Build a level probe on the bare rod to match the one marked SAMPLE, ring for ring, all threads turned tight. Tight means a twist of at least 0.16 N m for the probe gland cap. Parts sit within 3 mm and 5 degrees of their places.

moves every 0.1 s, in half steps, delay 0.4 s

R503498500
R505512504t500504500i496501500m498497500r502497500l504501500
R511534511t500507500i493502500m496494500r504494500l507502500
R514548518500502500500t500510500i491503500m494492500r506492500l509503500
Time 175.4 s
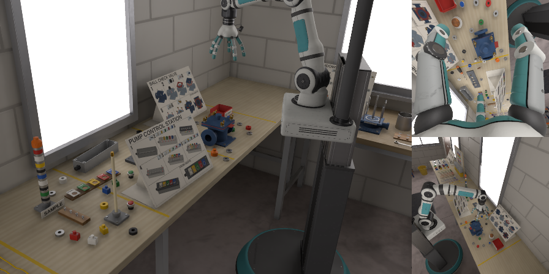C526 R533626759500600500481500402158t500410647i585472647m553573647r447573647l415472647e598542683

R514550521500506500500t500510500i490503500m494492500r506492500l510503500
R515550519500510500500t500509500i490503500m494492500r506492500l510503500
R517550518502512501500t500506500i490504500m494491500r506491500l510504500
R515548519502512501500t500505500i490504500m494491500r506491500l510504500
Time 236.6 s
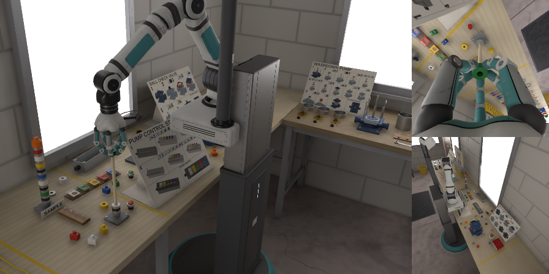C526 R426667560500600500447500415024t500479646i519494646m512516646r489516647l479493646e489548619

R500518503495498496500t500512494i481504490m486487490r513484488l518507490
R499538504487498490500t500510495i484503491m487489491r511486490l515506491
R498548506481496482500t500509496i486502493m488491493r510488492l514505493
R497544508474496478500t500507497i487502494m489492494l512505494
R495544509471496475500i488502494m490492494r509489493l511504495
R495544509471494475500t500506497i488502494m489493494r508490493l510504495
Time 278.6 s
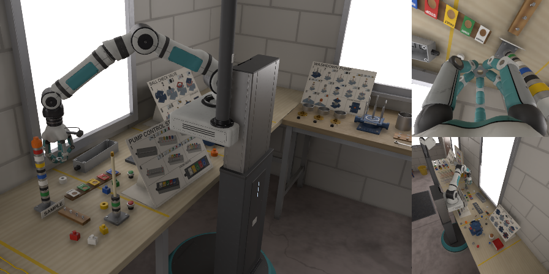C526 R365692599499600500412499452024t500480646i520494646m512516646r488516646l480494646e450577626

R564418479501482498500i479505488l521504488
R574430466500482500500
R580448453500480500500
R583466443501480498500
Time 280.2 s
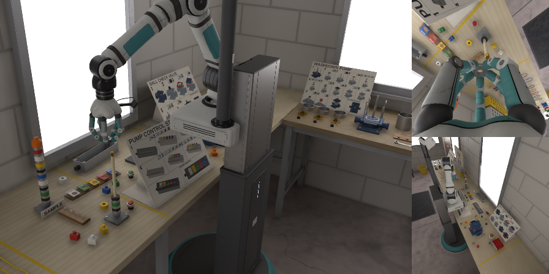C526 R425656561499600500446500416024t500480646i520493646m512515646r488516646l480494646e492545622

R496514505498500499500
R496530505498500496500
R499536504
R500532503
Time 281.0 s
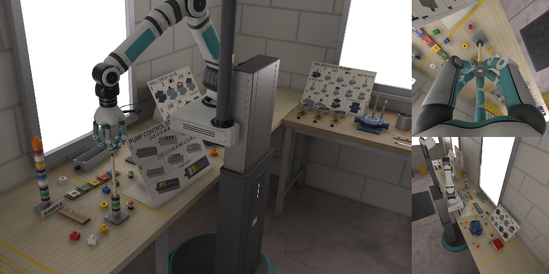C526 R426663560501600500447500415024t500480646i520493646m512515646r488516646l480494646e490547620

hold
R503500502
hold
R502498501
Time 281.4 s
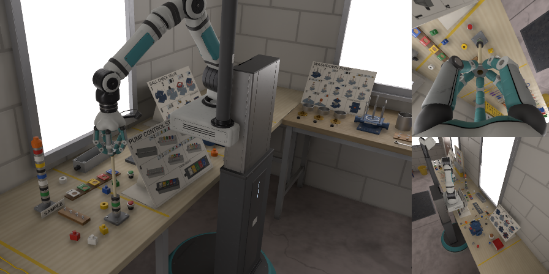C526 R426666560501600500447500415024t500480646i520493646m512515646r488516646l480494646e488548619

R500502503t500514492i481504489m488486489r513486490l519502489
R499518504492500494500t500512494i484503492m490489492r511489492l516501492
R499536504483498487500t500511494i486503493m491491493r509491493l514501493
R497544508476496482500t500510495i488502494m492492494r509492494l513500494
R495546509473494476500t500509496m492493495r508493495l511500495
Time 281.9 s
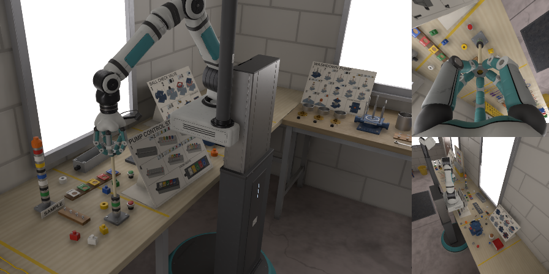C526 R426667560501600500447500415024t500480646i520493646m512515646r488516646l480493646e488548619

R495546509471492475500t500508496i489502495m493493495r507493496l510500496
R495550509471492475500r506494496l509500497
R495554509472494474500t500507497i489501495r506494497l507500498
R494554508474492475500i489503495
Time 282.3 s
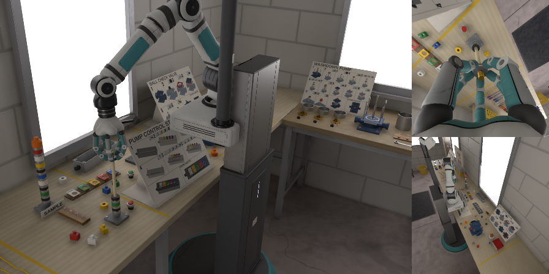C526 R426674561512598487449495414025t500480646i520493646m512516646r488517646l480493645e481551619

R495556506477492477500r505495497l504500498
R495560506482492481500t500506497i490505494m491490494l503500499
R496576505489488489500i489506494
R499588502495486496500m495493496
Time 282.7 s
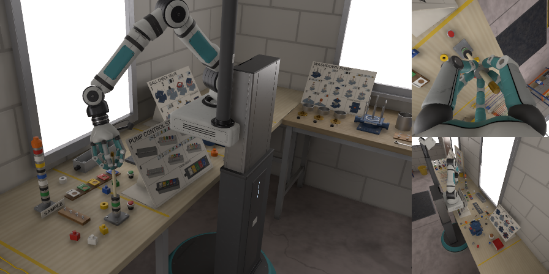C526 R425684561531590468451486414026t500480646i521491647m514519647r489517645l483493645e468560619

R503578500500488500500t500506497i494503498r503495498l504501499
R503558500500492500500t500505497m496493496r503494497l505503497
R503532500499496502500t500501499i499501499m498497498r500497499l501502499
R503512502t500494500i507499500m503504499r495504500l493499500
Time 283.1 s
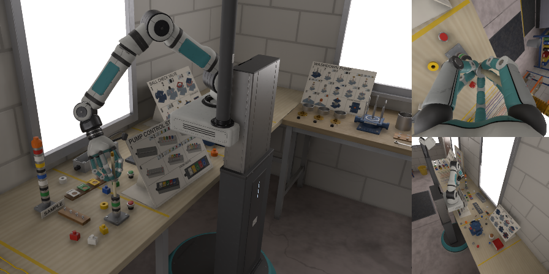C526 R424699562544581462457482412023t500481646i518493645m511516646r490517645l483493645e457574616

Rt500489501i512497501m506508501r492508501l488497502
R500498503t500489501i512497502m507509501r492509501l488496502
Rt500494501r495507502
Ri503499501m502503501r498503501l497499501
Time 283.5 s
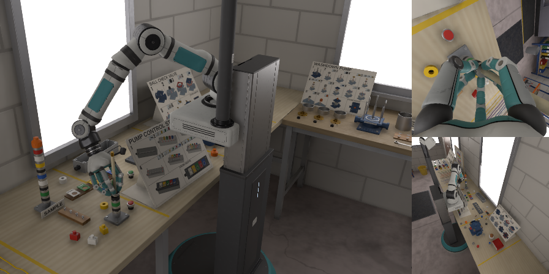C526 R424710562546581464461482410023t500480646i517494645m512516646r490516645l483494644e453580614

hold
hold
hold
hold
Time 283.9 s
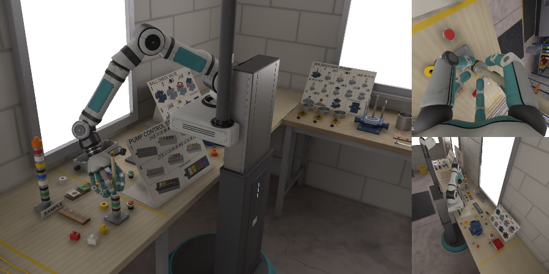C526 R424710562546581464461482410046t500469647i529491647m518525646r482525647l471490646e453580614

R503498500
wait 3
R493490509504500505500
R477482520509500512500
R463472532515500519500
R454466540520502523500
R450468542523508523500
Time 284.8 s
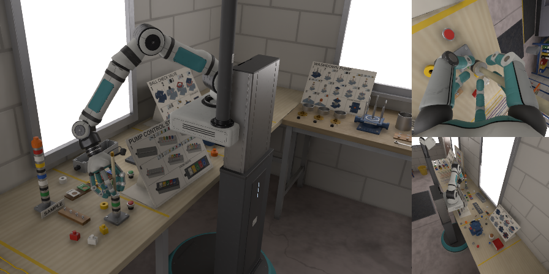C526 R423710563545582465462482409046t500469647i529491647m518525647r482525647l471490647e453579614

R450474542526514522500t500502500i498501500m498498500r501499500l502501500
R450482542526516522500t500503499i496501499m497496499r503497499l504502499
R450488542523518523500t500507497i491503496m494492496r506493496l509503496
R448498544523518523500t500501499i498500499m499498499r501499499l502500499
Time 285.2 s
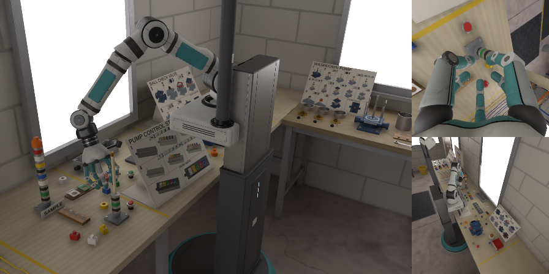C526 R413704571530592476461489408046t500469647i529491647m518525647r482525647l471490647e457572617

R448506544521518522500t500499501i501499501m501501501r499501501l498499501
R446510544518520519500i504499502l496499502
R443512547513520515500m502502501
R436514557508522509500
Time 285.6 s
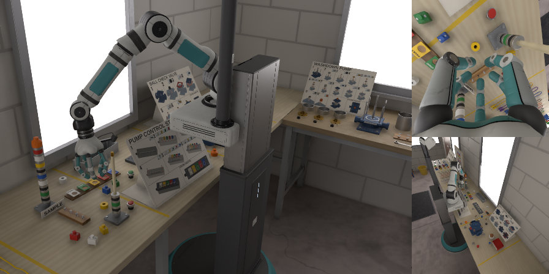C526 R401702580512599490451498413034t500474645i523492644m514520645r486520644l477492645e459569619

R425516564504526505500
R421518566502526501500
R423518567500526500500
R423520567499528502500
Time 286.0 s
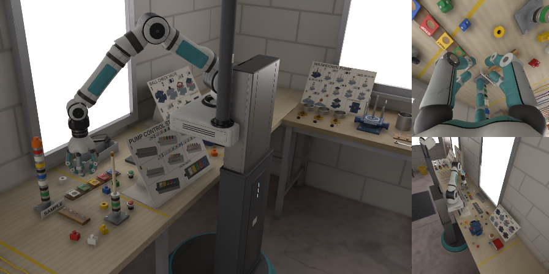C526 R387705591501600499438500422040t500472647i527491646m517522647r483523646l473491646e455572621

R424520565500528503500
R426522566502526501500
R428520563500524500500
R438518553500518500500
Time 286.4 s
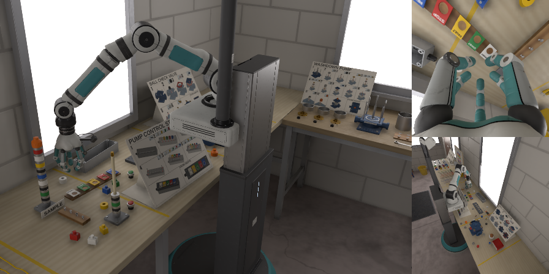C526 R369709606501600499423500436041t500472647i527491646m517523647r483523647l473491646e446583628

R454512540500512503500
R477504523
hold
R503498500
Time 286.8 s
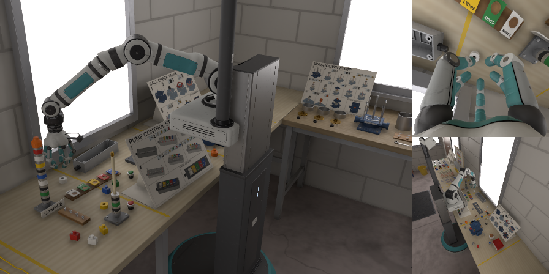C526 R353714619502600499413501451041t500472647i527491646m517523647r483523647l473491646e438597634

R503498500
R504500501
R511514499
R521532496
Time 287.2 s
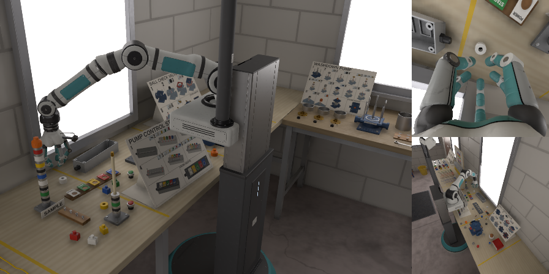C526 R350715622500600500412500453041t500472647i527491646m517523647r483523647l473491646e437600636

R525550497
R524558498
R516560499
R508556499
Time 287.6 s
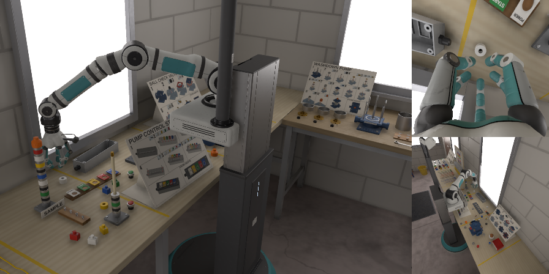C526 R352719621500600500412500453041t500472647i527491646m517523647r483523647l473491646e437601635

R504546501502500501500
R503532500t500502500i499500500m499499500r501499500l501500500
R503518500t500505500i496501500m497496500r503496500l504501500
R502508501t500505500
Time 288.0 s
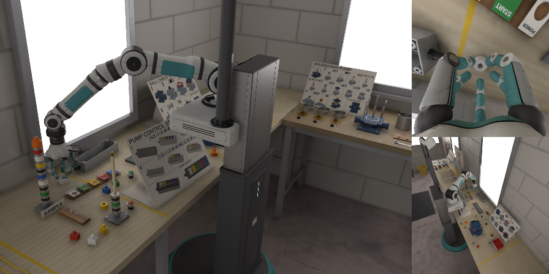C526 R355732621501600500412500453041t500472647i527491646m517523647r483523647l473491646e435608635

Rt500505500i496501500m497496500r503496500l504501500
Rt500505500i496501500m497496500r503496500l505501500
Rt500505500i496501500m497496500r503496500l504501500
Rt500501500i495502500m497496500r501498500l505502500
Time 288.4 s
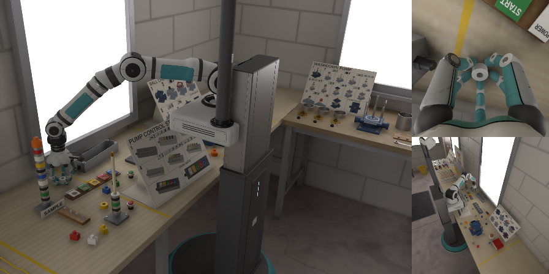C526 R355737621500600500412500453034t500475647i525492646m515520647r485520647l476492647e435612634

R504500501t500502499i499500499m499499499l501501499
R506482499t500508496i492503495m494493495r506492495l509503495
R510458497t500514493i484505491m490486490r511485490l517505490
R523432483500498500500t500517491i479507488m486481487r515480486l522507487
